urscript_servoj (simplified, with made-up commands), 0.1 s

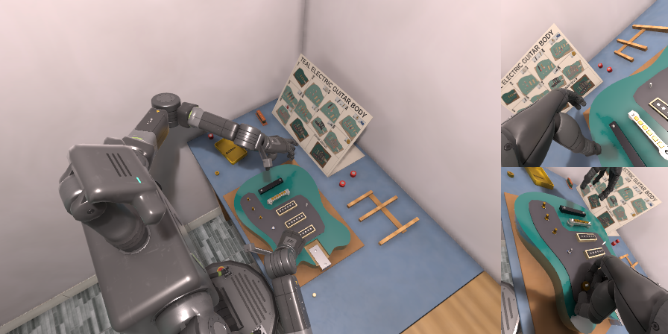R joints 27 39 -64 127 20 -70 36, 319 -58 870, 0 -1 -100, 80 61 0, 12, tips 17 28 106, 17 66 108, 6 43 74, -10 41 64, -22 40 58. L joints 59 54 -73 117 39 -70 60, 463 201 958, 0 0 -100, -100 9 0, 79, tips 16 2 125, 21 -92 126, 4 -92 126, -16 -136 106, -28 -60 108. Torso joints 379. Base. Camera 126 -319 1890, 21 50 -84, 86 -51 -9
right: servoj([0.4724, 0.6737, -1.1126, 2.2173, 0.3520, -1.2282, 0.6361])
right: rq_move(224)
right: set_thumb([0.017, 0.028, 0.106])
right: set_index([0.017, 0.066, 0.108])
right: set_middle([0.006, 0.043, 0.074])
right: set_ring([-0.010, 0.041, 0.064])
right: set_little([-0.022, 0.040, 0.058])
left: servoj([1.0298, 0.9412, -1.2670, 2.0333, 0.6828, -1.2221, 1.0454])
left: rq_move(45)
left: set_thumb([0.016, 0.002, 0.125])
left: set_index([0.021, -0.092, 0.126])
left: set_middle([0.004, -0.092, 0.126])
left: set_ring([-0.016, -0.136, 0.106])
left: set_little([-0.028, -0.060, 0.108])
set_torso([0.379])
set_base([0.000, 0.000, 0.0000])

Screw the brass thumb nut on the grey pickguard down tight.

right: servoj([0.5520, 0.7316, -1.1491, 2.1772, 0.5543, -1.0784, 0.4063])
right: rq_move(222)
right: set_middle([0.006, 0.043, 0.073])
right: set_ring([-0.010, 0.041, 0.065])
right: set_little([-0.021, 0.040, 0.058])
left: rq_move(46)
left: set_little([-0.028, -0.061, 0.108])
